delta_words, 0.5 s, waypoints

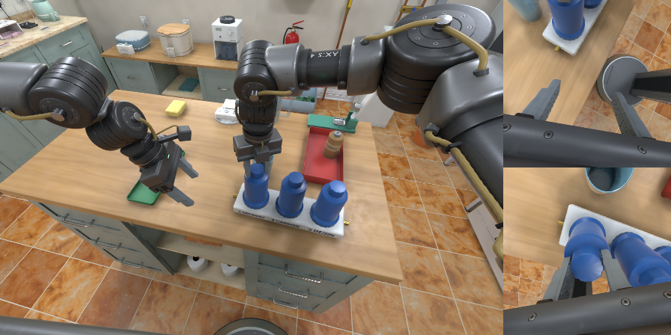R 14 460 391, 0 100 0, 96 0 29, 40. L -150 434 314, 42 91 2, 4 0 -100, 74. Base. Head 5 49. Camera 635, 0 75 66, 100 0 0

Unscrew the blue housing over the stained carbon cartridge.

R right 1 up 1 near 1 tipaway 0 open 12 L right 0 tipaway 0 B500500500
